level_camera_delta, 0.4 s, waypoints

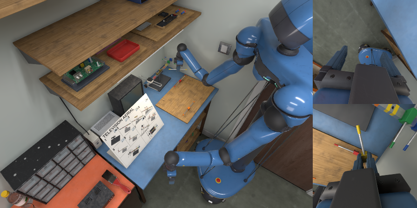R 142 1056 1252, -8 99 10, 0 -10 99, 15. L 37 1120 373, 0 100 0, -4 0 100, 94. Base. Camera 1196, -3 77 63, 100 4 0

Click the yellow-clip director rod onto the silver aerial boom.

R439478549490542498485 L500500500 B500500500
